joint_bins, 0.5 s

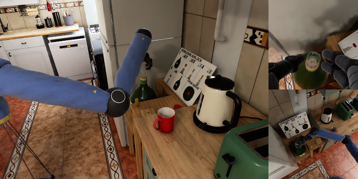R joints 59 38 -41 87 -74 -22 164, 989 -214 205, 49 41 -77, 66 -75 2, 38, tips 0 -31 177, 15 29 178, -15 30 178. Torso joints 720. Base. Camera 143 -1080 716, 57 65 -50, 73 -68 -6

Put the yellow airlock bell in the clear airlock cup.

156 147 82 131 120 167 89 49 128 131 127 128 126 127 128 127 127 126 128 128 128
